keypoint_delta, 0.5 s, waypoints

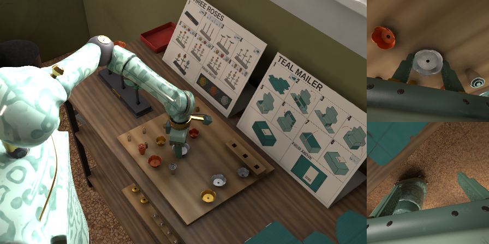R 171 902 243, 0 100 0, 17 0 -99, 110. L -14 1094 908, 1 100 0, -20 1 -98, 53. Base. Camera 1127, 0 73 68, 100 1 0

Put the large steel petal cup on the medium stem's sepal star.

R500500500 L470414549500500509498500490 B500500500
